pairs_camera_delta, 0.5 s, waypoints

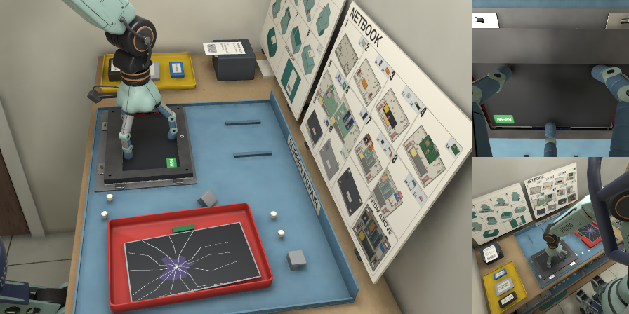R -213 -47 1020, -4 77 64, 33 -59 73, 115, tips 0 -65 147, 59 34 146, -55 32 146. Base. Camera 662, 6 -77 -64

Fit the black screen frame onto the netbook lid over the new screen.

position x=+1 y=-7 z=-6 rotation rx=-0.1 ry=+0.1 rz=-0.1 grip=-1 thumb thumb_x=+0 thumb_y=+0 thumb_z=-1 index index_x=-3 index_y=-2 index_z=+0 middle middle_x=-1 middle_y=+0 middle_z=+0 | base forward=+0 left=+0 turn_left=+0.0
